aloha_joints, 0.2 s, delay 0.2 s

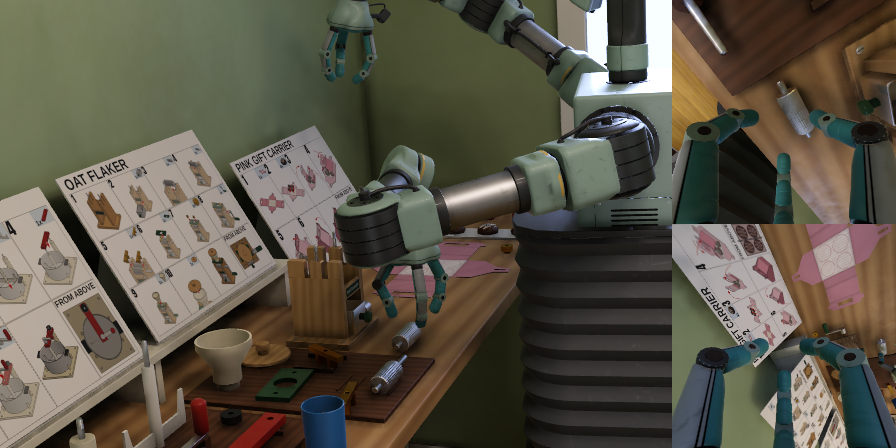R joints 128 36 -99 67 -123 131 48, 573 -300 421, 23 -3 -97, -42 90 -13, 42, tips 0 -29 147, 25 15 147, -25 15 147. L joints 80 30 -86 126 -137 116 48, 377 96 63, 1 0 -100, 99 -14 0, 65, tips 0 41 146, 35 -20 146, -35 -21 147. Torso joints 375. Base. Camera 17 1798 670, 27 -93 -25, -96 -25 -9
[1.395, 0.528, -1.493, 2.199, -2.389, 2.031, 0.841, 0.46, 0.000, 0.041, 0.146, 0.035, -0.020, 0.146, -0.035, -0.021, 0.147, 2.233, 0.625, -1.725, 1.166, -2.150, 2.280, 0.831, 0.29, 0.000, -0.029, 0.147, 0.025, 0.015, 0.147, -0.025, 0.015, 0.147, 0.375, 0.000, 0.000, 0.000]

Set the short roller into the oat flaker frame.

[1.332, 0.522, -1.537, 2.152, -2.449, 1.976, 0.842, 0.41, 0.000, 0.039, 0.146, 0.032, -0.019, 0.146, -0.032, -0.019, 0.146, 2.233, 0.625, -1.725, 1.166, -2.150, 2.280, 0.831, 0.29, 0.000, -0.029, 0.147, 0.025, 0.015, 0.147, -0.025, 0.015, 0.147, 0.375, 0.000, 0.000, 0.000]
